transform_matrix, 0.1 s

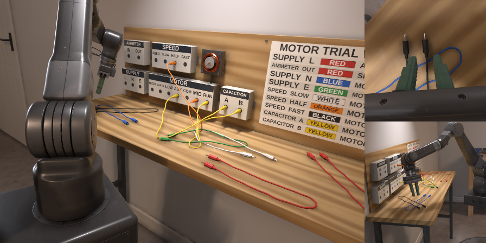R 311 570 912, -29 12 -95, 38 92 0, 24. Base. Camera -32 -545 1187, 55 76 -34, 82 -57 5
matrix: -0.876 0.382 -0.294 0.311 0.364 0.924 0.118 0.570 0.317 -0.004 -0.949 0.912; gripper: 0.024
base: 0.000 0.000 0.000

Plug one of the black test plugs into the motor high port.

matrix: -0.863 0.390 -0.321 0.310 0.368 0.921 0.130 0.571 0.346 -0.006 -0.938 0.905
